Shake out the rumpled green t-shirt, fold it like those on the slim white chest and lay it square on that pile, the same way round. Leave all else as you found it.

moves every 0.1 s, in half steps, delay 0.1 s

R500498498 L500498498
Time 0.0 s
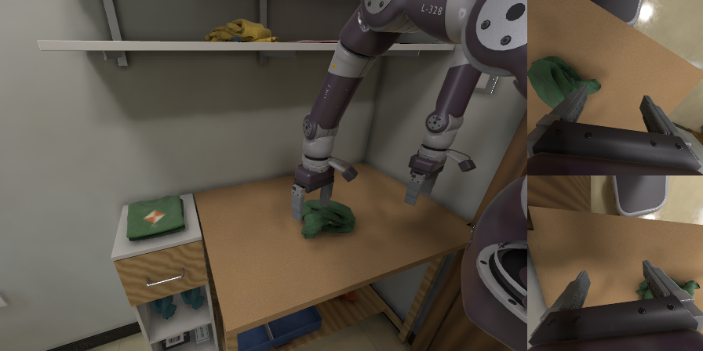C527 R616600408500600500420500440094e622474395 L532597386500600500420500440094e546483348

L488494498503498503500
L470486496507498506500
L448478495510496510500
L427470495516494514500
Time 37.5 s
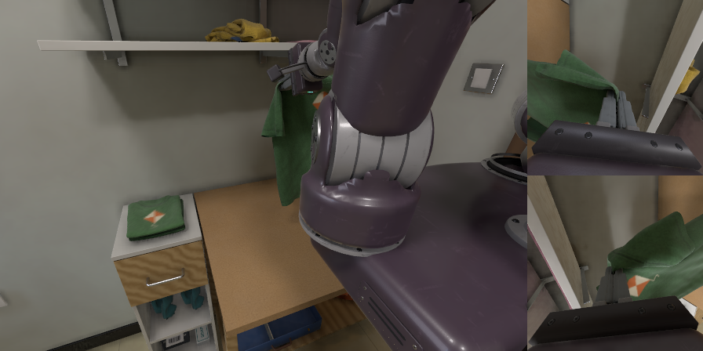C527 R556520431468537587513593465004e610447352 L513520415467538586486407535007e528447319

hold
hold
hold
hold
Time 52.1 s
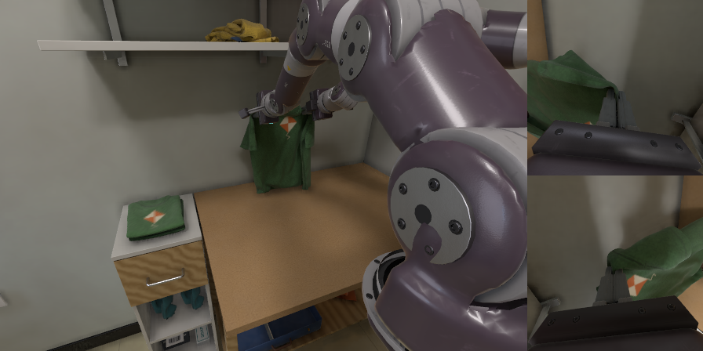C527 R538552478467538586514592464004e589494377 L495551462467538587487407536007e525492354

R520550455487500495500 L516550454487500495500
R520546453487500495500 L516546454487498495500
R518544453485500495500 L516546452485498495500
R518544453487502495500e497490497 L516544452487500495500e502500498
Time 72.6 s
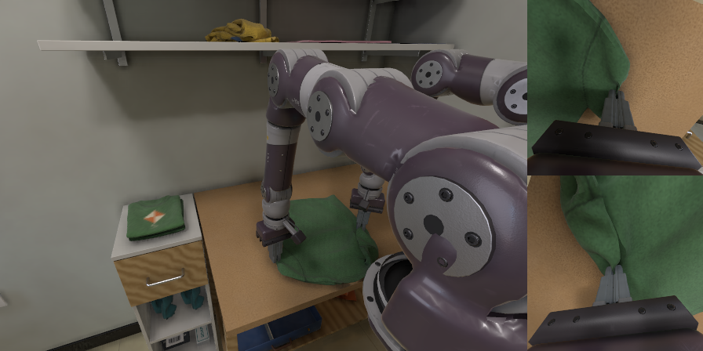C527 R580632412499600500406499533004e592511387 L508635380500600500410500456003e514511359

R509476496500504500500 L497502493500494500500
R516466493498508498500 L497500493500492502500
R521462490498510498500 L498498491500490502500
R523468488500510500500 L496496491500488500500
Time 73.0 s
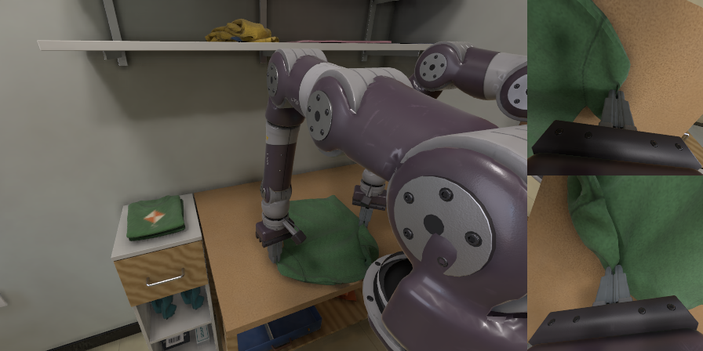C527 R582628412500600500407500536004e594507387 L508635379500600500412500453003e514511359

R525480487500510500500 L496496491500486500500
R530488484500510498500 L496496491500486500500
R535494481498512498500 L496496491500486500500
R536498477498512500500 L496494491500488502500
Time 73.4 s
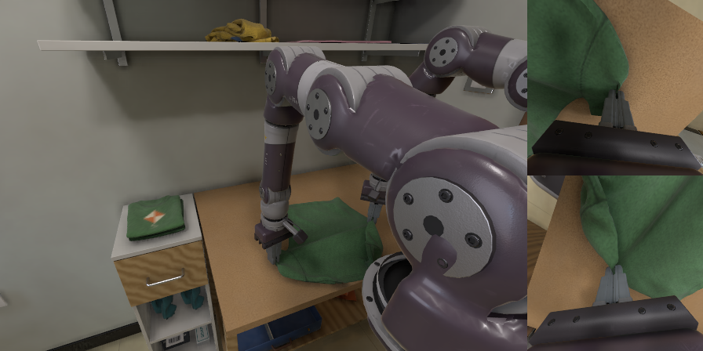C527 R588623409500600500410500544004e598500387 L507634378500600500417501444003e512510358

R538500475500512500500 L495494493500488502500
R540498474500514498500 L495494493500486500500
R541498472500514498500 L493494492500486500500
R538498473500512498500 L493494492500486502500
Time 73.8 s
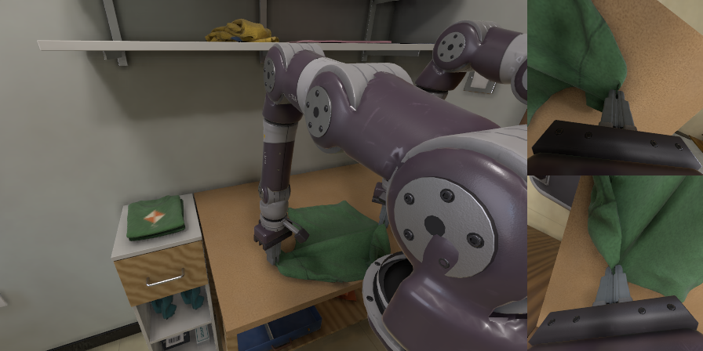C527 R596623404500600500415500553004e602498387 L506633376501600500423501436003e512509358

R536500473500512498500 L491496492500486502500
R534506475498512498500 L491496492500486502500
R533512478498512500500 L490494492500486502500
R533520480500512500500 L487494493499486504500
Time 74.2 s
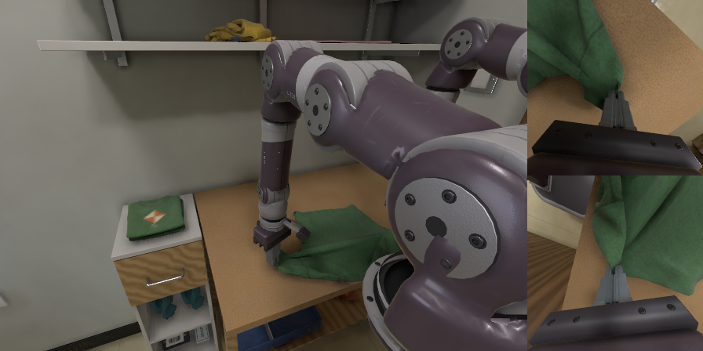C527 R603625398500600500420500561004e606499389 L506632375501600500429501430003e511508357

R530522482500512500500 L487494495499486504500
R527518487498508498500 L486494497501488504500
R523514488499506496500 L484496497501490504500
R514508491
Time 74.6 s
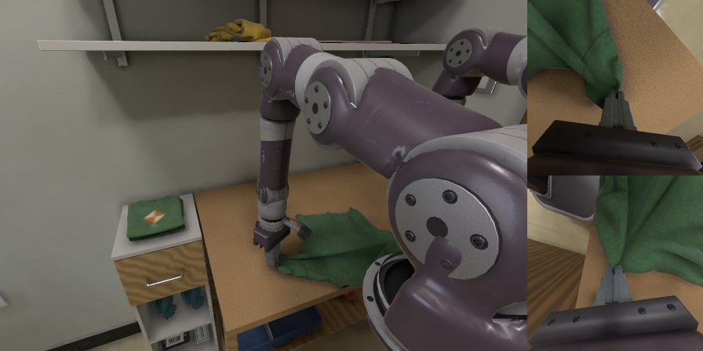C527 R608629394499600500426500567003e609503390 L506632374501600499435500424003e511507357

hold
R507500495500500498500
hold
hold
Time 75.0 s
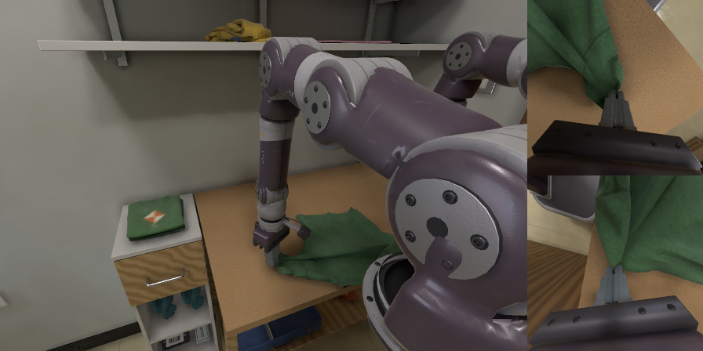C527 R608630394499600500426499568003e610503391 L506632374502600499436500424003e510507357

hold
hold
R502500498499494496500 L491496504501500504500
R498502502499490496500 L494496509501504504500
R489504504501484496500 L495498513501508506500
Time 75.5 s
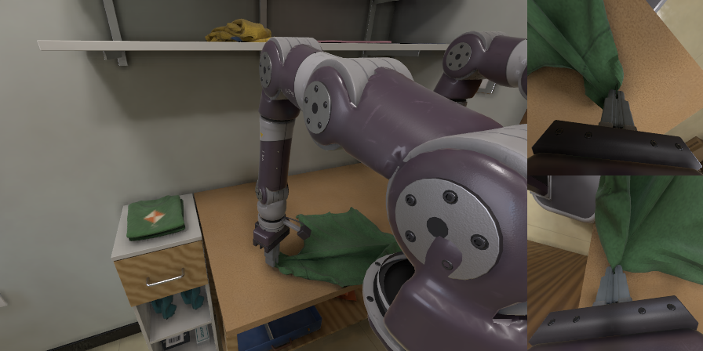C527 R608630394500600499425500566003e609503390 L506632374501600499435500424003e511507357

R485504503501480496500 L499500516501510506500
R483504503500480498500 L500498518501512504500
R483506503500480498500 L503498517501512504500
R485504501500482498500 L501498513501510504500
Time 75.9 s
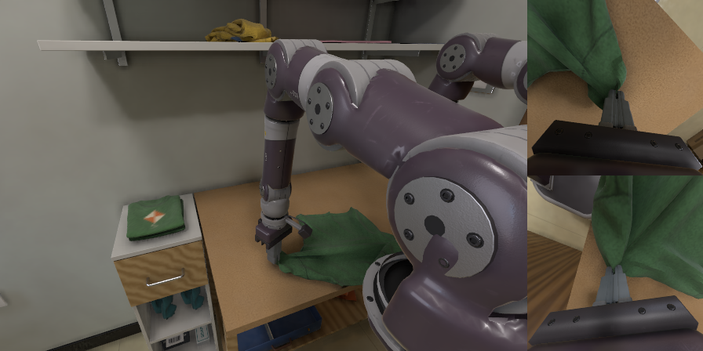C527 R604631396501600500418501557003e605504390 L507632377500600499429499430003e513508358

R490502500500486498500 L500498510502508502500
L499496506
R501502494
hold
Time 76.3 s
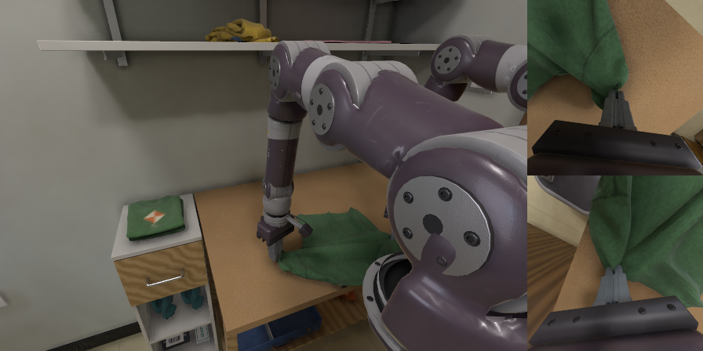C527 R601631397501600500413501550003e603505390 L508632379499600500425499434003e514508359

hold
hold
hold
R493502492500492500500 L504502501502506502500
R484504490500488500500 L512504501502512500500
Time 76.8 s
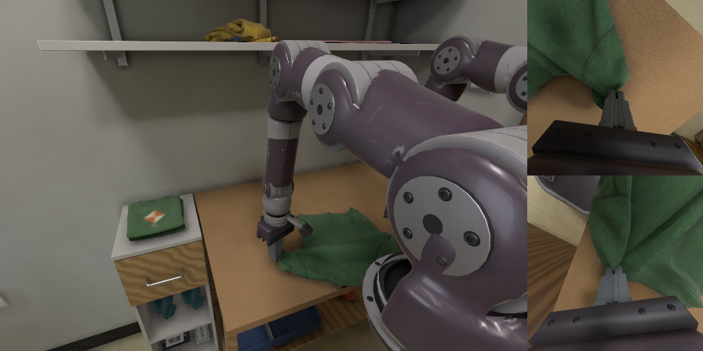C527 R601632397501600500413501549003e602505390 L508632379499600500425499434003e515508359

R480506490500486500500 L516504501500512500500
R479506492500486500500 L514504501500512500500
R487504493 L508502500500508500500
L504500499
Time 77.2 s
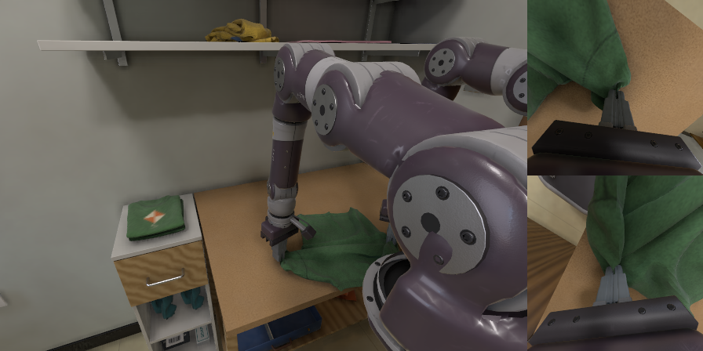C527 R597633395501600500409501541003e598506388 L511633380499600500419499441003e517509359

hold
hold
hold
R501500496500500500539 L498498498500500500540
hold
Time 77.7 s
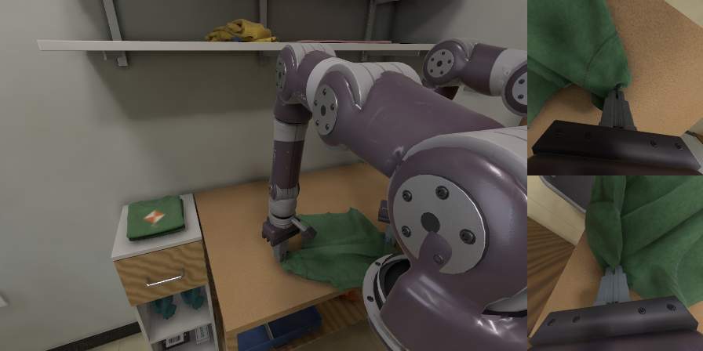C527 R596633395501600500409501541003e598506388 L511633380499600500419499442003e517509360

hold
R500498498
R500496498 L502496498
R500484500502500502500 L502486498
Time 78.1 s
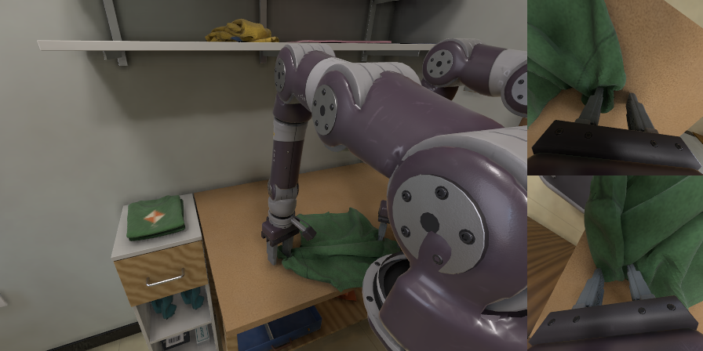C527 R596633395501600500409501541042e598506388 L511633380499600500419499441043e517509359

R500470502502498502500 L504474499500502498500
R499458504502488502500e512464482 L506460499500510498500e500486500
R498452508500476502500e514460481 L510448500500518498500e508458493
R502452511500472500500e512460484 L514444503500524500500
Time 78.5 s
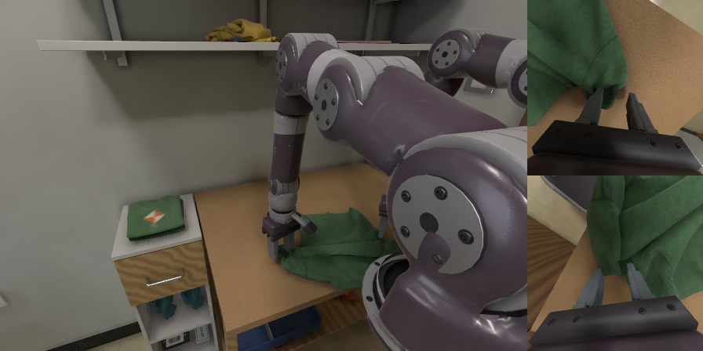C527 R596626397499600501406499535042e600498386 L512627380500600500416500446043e518502358

R503456517500472500500e510462490 L517446506500524500500
R502458519498472500500e512466490 L521450508498524500500
R504456519500472500500 L522452513498522500500
R505458517500470500500 L526454514500520500500
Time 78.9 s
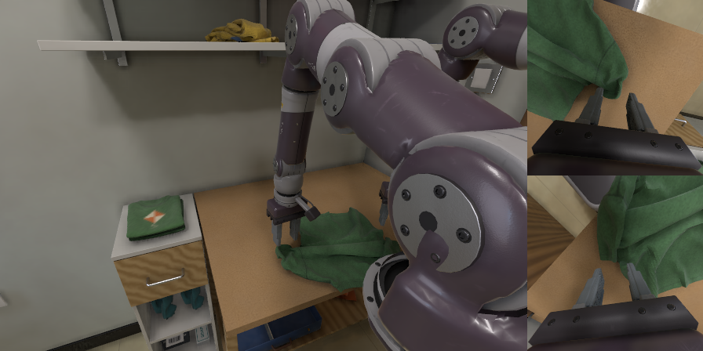C527 R596617400499600500401499516042e602492384 L516616381500600500408500460043e521494356

R505456515500470500500 L532454515500518500500
R505456515500472500500 L535458518500518500500
R507458516500472500500 L537462520500518500500
R507466514500478500500 L531470517500514500500
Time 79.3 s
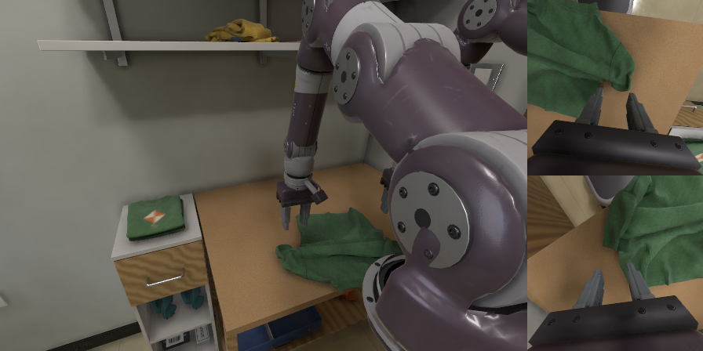C527 R597607405499600500400499491042e606483380 L523606386500600500403500476043e528486354

R504474509500484498500 L524478511500510500500
R502486502 L513488507
R500496500500498500500
hold
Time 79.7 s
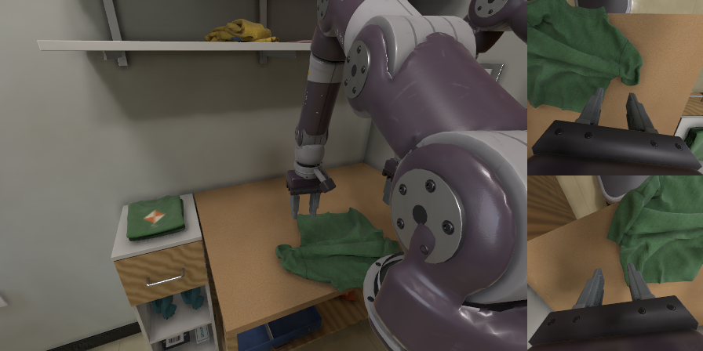C527 R598602406500600500402500481042e607481379 L528602388500600500402500482043e531484353

hold
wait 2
R498498498
L499498496
hold
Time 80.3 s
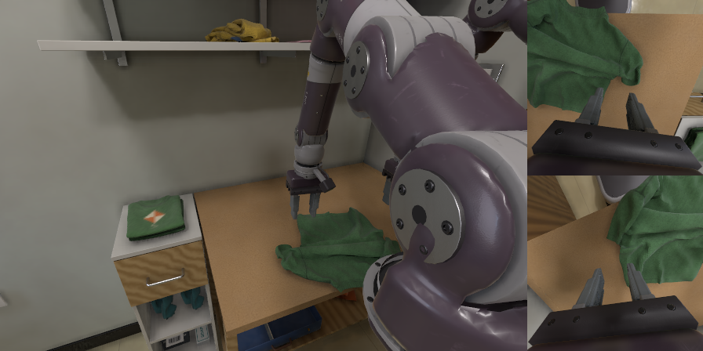C527 R598603407499600500402500481042e607481380 L527602388500600500402500482043e531484353

L498500498
hold
hold
B503500500
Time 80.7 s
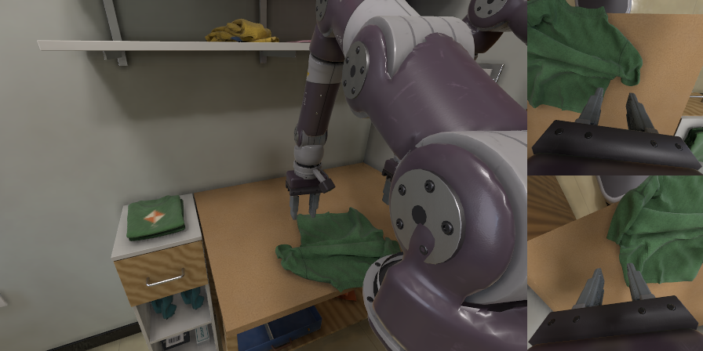C527 R598603407499600500402499481042e607481380 L527602388500600500402500482043e531485353

B513499500
B526497501
B537496501
B546495502
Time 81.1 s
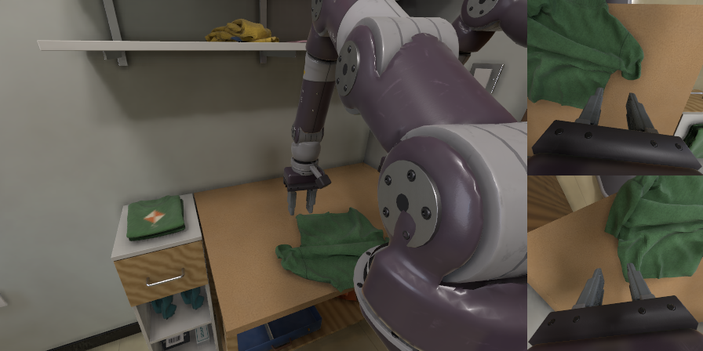C527 R596602416499600501402499481042e604481389 L525602397500600501402500481043e528485363

B552495502
L500498500 B552495502
B548495501
B541495501
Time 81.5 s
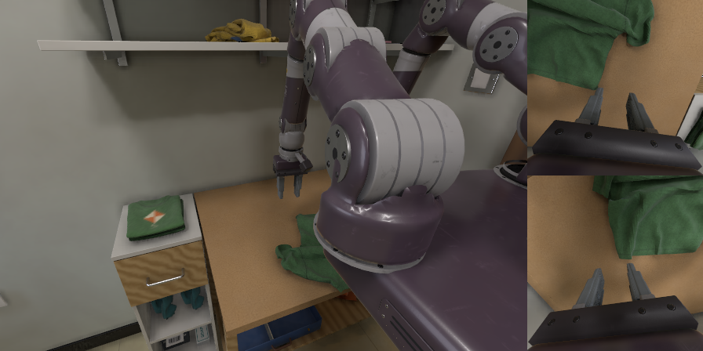C527 R589603439500600500402500480042e598481411 L518603420500600500402500481043e522484384

B531497501
B517498501
hold
hold
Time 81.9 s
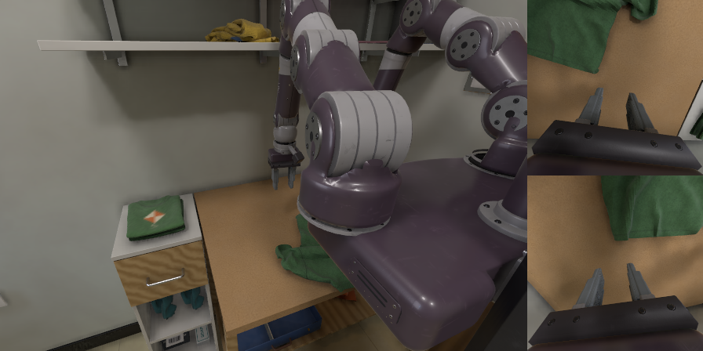C527 R587603447500600500402500480042e596481419 L516603428500600500402500481043e520484392

hold
hold
hold
hold
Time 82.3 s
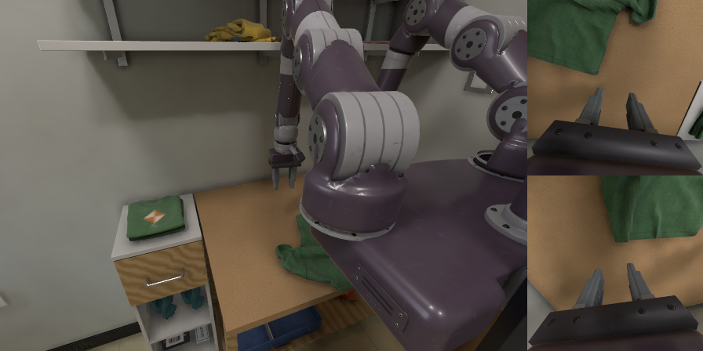C527 R587603446499600500402500480042e596481419 L516602427500600500402500481043e520485392

hold
hold
hold
hold
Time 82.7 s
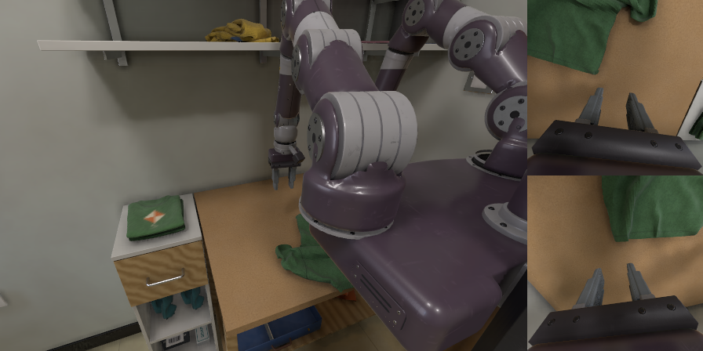C527 R587602446499600500402499480042e596481419 L516602427500600501402500481043e520484392

R500502500 L500502500
R500514498e500518502 L500514500e500518502
R500530498e500534500 L500530498e500534500
R500544498e500546502 L501544496e500546502
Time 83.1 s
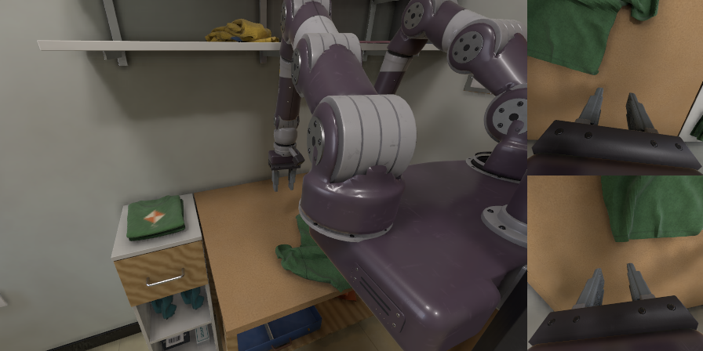C527 R587606446499600500402500480042e596485420 L516606427500600500402500481043e520488392

R500550498e497550505 L500550498e499550506
R498542498e497544503 L498542498e499544504
R498536498e500538500 L498536498e498540500
R500534498e500538498 L500534498e500538498
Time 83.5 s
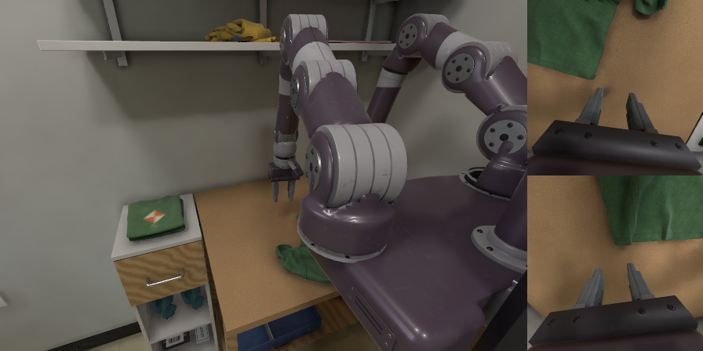C527 R587615446499600500402499480042e596493420 L516615427500600500402500481043e520496393

R500526498e503532495 L500526498e501534496
R500510498 L500510498
hold
hold
